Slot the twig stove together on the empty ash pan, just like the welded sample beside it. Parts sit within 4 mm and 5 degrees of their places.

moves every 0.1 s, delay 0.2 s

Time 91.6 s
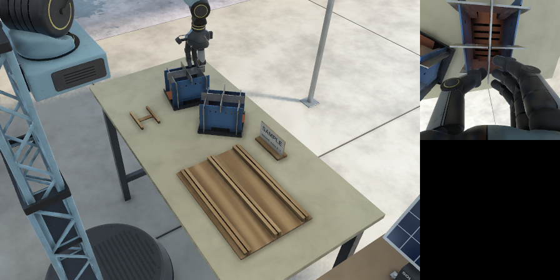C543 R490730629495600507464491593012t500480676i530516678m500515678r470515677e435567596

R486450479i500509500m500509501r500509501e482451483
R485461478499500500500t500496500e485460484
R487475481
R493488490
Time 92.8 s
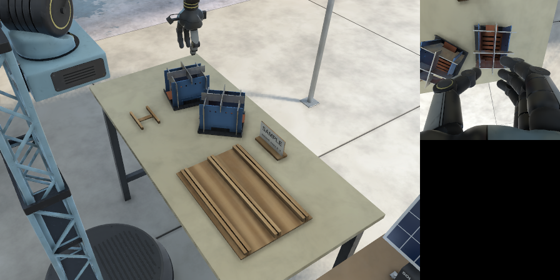C543 R484705621496600507464492593033t500470676i530528678m500526678r470527678e426541587

R511537519499500498500t500502500i500499500r500498500
R505541510t500509497i500495498m500494498r500495498
R502536503500500499500t500502500i500498500m500499500r500499500e511527507
R501525500t500505499i500497500m500497499r500497499
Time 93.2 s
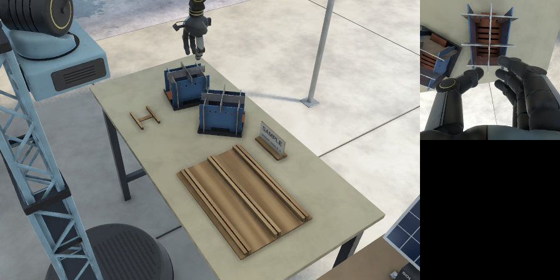C543 R489719629497600504464495593024t500474676i530523678m500522678r470523678e427556594

R500513499t500498502i500501501m500502501r500501501
Rt500498501
hold
hold
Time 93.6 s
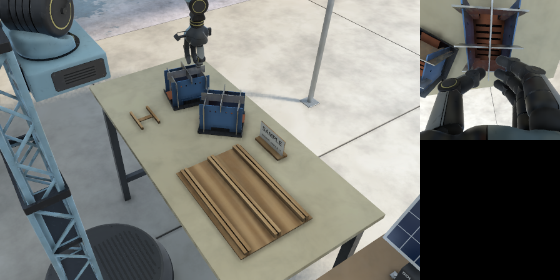C543 R490728629498600504464495593019t500478675i530521678m500520678r470521678e430565597

R501505500t500504500i500497500m500496500r500496500
R501510501t500505500i500495500m500494500r500495500
R500513500t500505500r500495500
R500512500t500505500i500495500m500494500r500495500
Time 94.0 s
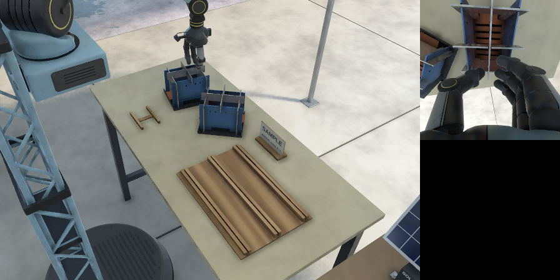C543 R490730629498600505464495593018t500478676i530521678m500519678r470520678e431566597

R500512499t500505500i500495500m500494500r500495500
R500511500t500505500i500495500m500494500r500495500
R500507500t500505500i500495500m500494500r500494500
Rt500502500i500495500r500494500
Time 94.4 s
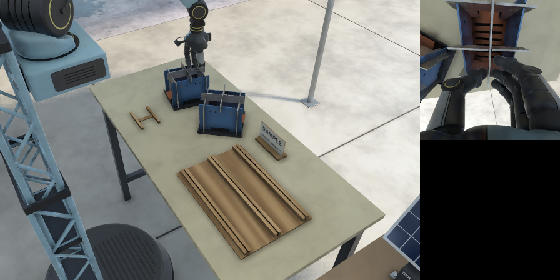C543 R490735629498600504464495593005t500484676i530514678m500512679r470514678e432570598

Rt500499500i500495500m500498500
Rt500505498i500498499m500496498r500498499
Rt500515493i500495497m500491496r500494496
Rt500524488i500491495m500487494r500489495
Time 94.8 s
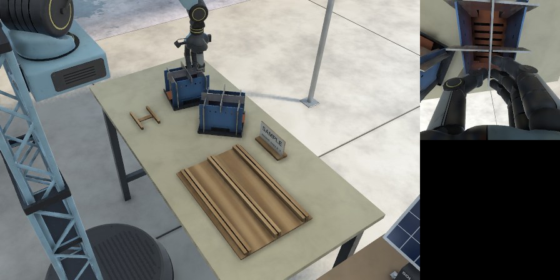C543 R490736630498600505464495593001t500485676i530509678m500509679r470509679e432571598

Rt500526486i500489494m500485493r500487494
Rt500524487i500489495
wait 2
R501499500501500500500
R501499500503500501500
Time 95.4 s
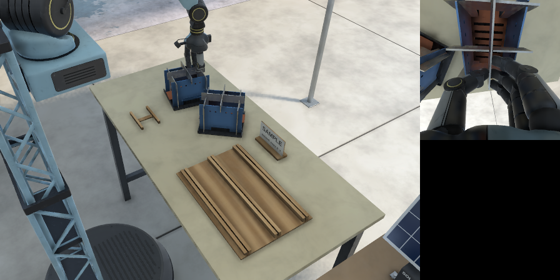C543 R490736630498600505464495593000t500488675i530508677m500508678r470508678e432572598

R501499499503500502500
R500498499503500502500
R500495499
R500492499
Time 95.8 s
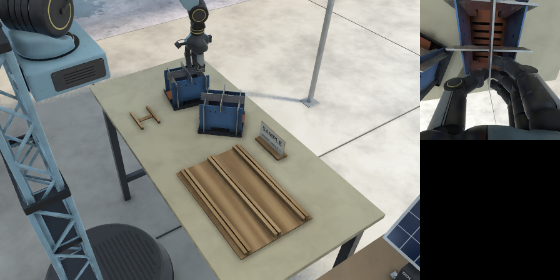C543 R490736629497600508464492593000t500488675i530508677m500508678r470508678e436570596

R500491499501500500500
R499490500
R500486500
R500483500
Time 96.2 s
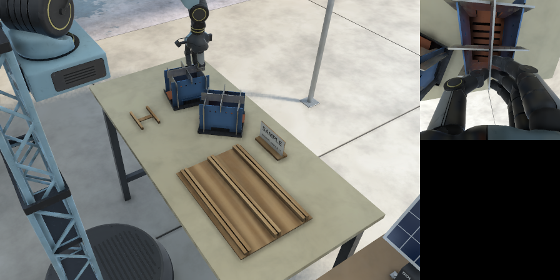C543 R490734629496599510464490593000t500488675i530509677m500508678r470508678e437567595

R500482500499500501500e496487497
R500483500
R501489500
hold
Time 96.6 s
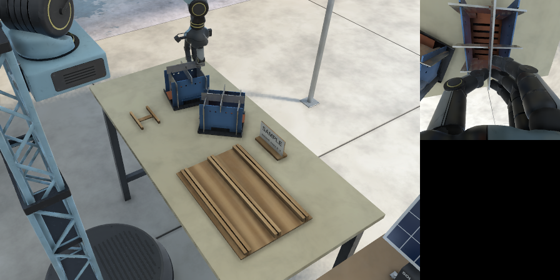C543 R490727629496599510464489593000t500488675i530509677m500508678r470508678e436562594

hold
hold
R501497490
R501495479500501500500
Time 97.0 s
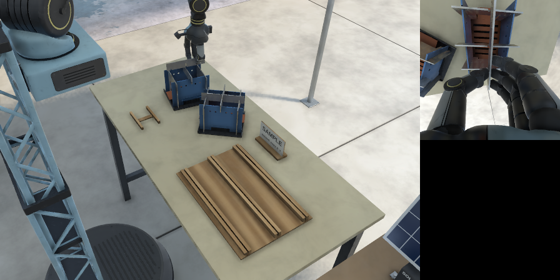C543 R490725630496599510464490593000t500488675i530509677m500508678r470508678e435560593

R503493465500503500500
R503491455500505501500
R504491446500508501500e526474476
R505491441500511501500e531473472
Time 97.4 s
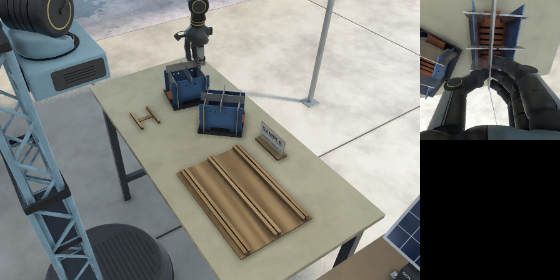C543 R491723621497599510466490593000t500488675i530509677m500508678r470508677e438556591

R505492439500513501500e532476470
R504492439499515501500e533478468
R504494439499516502500e535481465
R504495439500515502500e538484461
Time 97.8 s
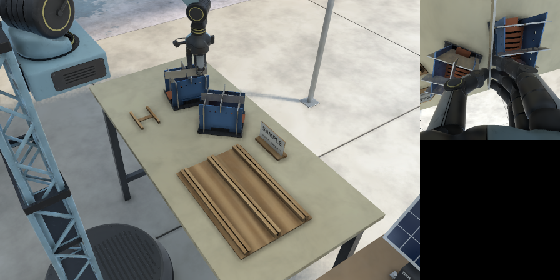C543 R493720597498599511480489597000t500488675i530509677m500508678r470508677e451544579

R505497440500515501500
R504497442500514501500
R503498442500514502500e526493468
R503499440500515502500e516498481
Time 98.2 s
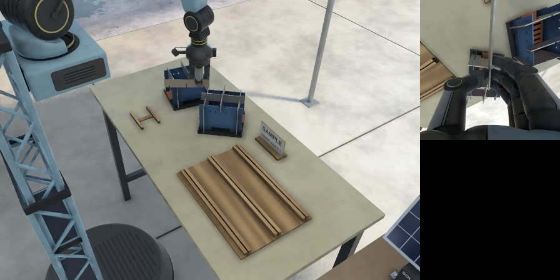C543 R495718572499599511503489599000t500488675i530509677m500508678r470508677e468537561

R504500439499516501500e512502487
R504501438499516501500e515504487
R504502437500515501500e519507484
R504503437500515501500t500523488m500484493e523509480
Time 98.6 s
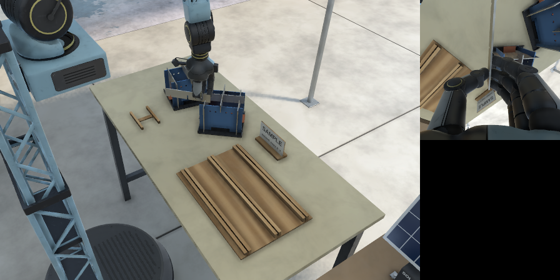C543 R496717546500599511525489596000t500488675i530509677m500508678r470508677e476535551

R504505439500516501500
R505506440500516501500
R504509439500515501500
R504511439500515500500
